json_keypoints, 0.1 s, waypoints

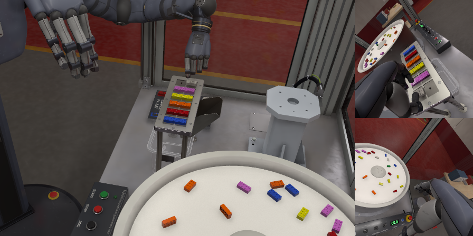R 610 -11 1381, 0 0 -100, 100 0 0, 96, tips 15 -12 123, 21 106 124, 4 106 125, -13 107 122, -28 104 102. L 379 520 1008, 5 -6 -100, -60 80 -8, 12, tips 18 -28 106, 18 -67 108, 7 -43 74, -10 -40 66, -21 -39 60. Base. Camera 1146 -297 1721, -55 56 -62, 68 73 6
{"right": {"points": [610.5, -10.7, 1501.0, 552.4, -10.7, 1381.0, 668.4, -10.7, 1380.9], "thumb": [14.9, -12.0, 123.1], "index": [21.1, 105.6, 124.2], "middle": [4.0, 106.3, 125.3], "ring": [-12.5, 106.7, 121.6], "little": [-28.1, 104.3, 102.2]}, "left": {"points": [373.8, 527.9, 1127.7, 369.8, 533.2, 1006.8, 389.1, 507.5, 1009.4], "thumb": [17.5, -27.7, 106.4], "index": [17.6, -66.6, 108.2], "middle": [6.6, -43.3, 73.9], "ring": [-9.6, -40.2, 66.1], "little": [-21.1, -39.1, 59.6]}, "base": [0.0, 0.0, 0.000]}

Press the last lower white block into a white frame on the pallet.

{"right": {"points": [610.2, -10.7, 1501.4, 552.2, -10.7, 1381.4, 668.2, -10.7, 1381.4]}, "left": {"points": [383.9, 521.3, 1098.1, 373.7, 534.4, 978.3, 392.2, 509.9, 978.0], "thumb": [17.4, -28.3, 106.2], "index": [17.6, -66.9, 108.2], "middle": [6.6, -43.3, 73.6], "ring": [-9.7, -40.3, 64.8], "little": [-20.7, -39.1, 59.4]}, "base": [0.0, 0.0, 0.001]}
